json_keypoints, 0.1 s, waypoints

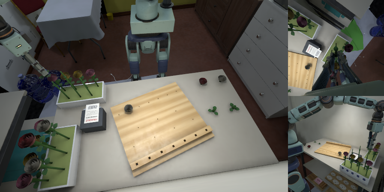R 469 -499 1088, 0 1 -100, -60 -80 0, 13. Base. Camera 904 -18 1524, -53 -3 -85, 2 100 -5
{"arm": {"points": [468.7, -499.3, 1207.7, 478.5, -485.6, 1087.7, 458.9, -511.6, 1087.6]}, "base": [0.0, 0.0, 0.000]}

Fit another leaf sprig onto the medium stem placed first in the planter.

{"arm": {"points": [469.1, -500.0, 1189.2, 479.2, -487.7, 1069.2, 460.3, -512.9, 1069.2]}, "base": [-0.2, -0.1, 0.000]}
